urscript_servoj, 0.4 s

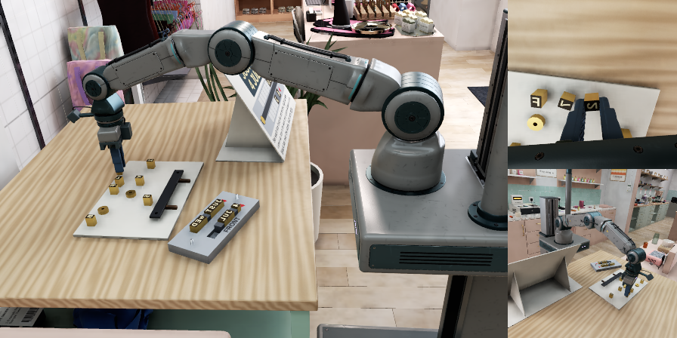R joints 10 67 3 43 -2 69 -19, 758 -114 48, 1 1 -100, 19 -98 -1, 17. Torso joints 559. Base. Camera 253 916 629, 13 -86 -49, -99 -11 -6
servoj([0.1808, 1.1764, 0.0449, 0.7590, -0.0356, 1.2025, -0.3382])
rq_move(216)
set_torso([0.559])
set_base([0.000, 0.000, 0.0000])

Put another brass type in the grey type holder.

servoj([0.1225, 0.9855, -0.0133, 1.0445, 0.0144, 1.1112, -0.0324])
rq_move(232)
set_base([0.000, 0.000, -0.0002])
